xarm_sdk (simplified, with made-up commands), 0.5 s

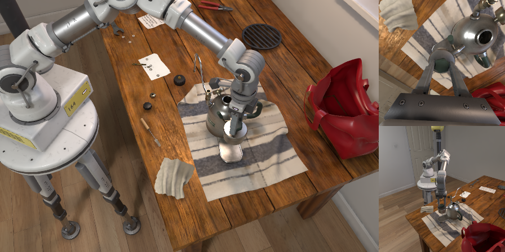R 586 209 165, 0 0 -100, 9 100 0, 37. Camera 679 -339 932, -24 52 -82, 91 41 0
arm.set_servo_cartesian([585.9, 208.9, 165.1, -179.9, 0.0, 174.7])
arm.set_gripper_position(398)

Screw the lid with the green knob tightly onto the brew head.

arm.set_servo_cartesian([586.1, 208.9, 163.7, -180.0, 0.0, 116.1])
arm.set_gripper_position(292)
